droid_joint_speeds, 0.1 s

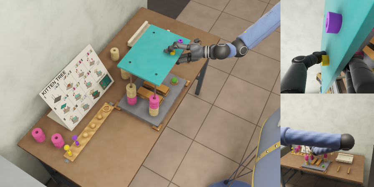R joints 54 87 -97 135 35 -30 -120, 676 -400 386, 96 20 -21, -20 -7 -98, 7, tips 0 -13 174, 15 17 176, -15 16 176. Torso joints 789. Base. Camera 425 588 1501, 22 -52 -83, -93 -37 -1

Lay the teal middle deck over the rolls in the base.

[-0.06, -0.05, -0.03, -0.05, 0.09, 0.04, -0.05, 1.00, 0.000, 0.000, 0.000, 0.000, 0.000, 0.000, 0.000, 0.000, 0.000, 0.000, 0.000, 0.000, 0.00]
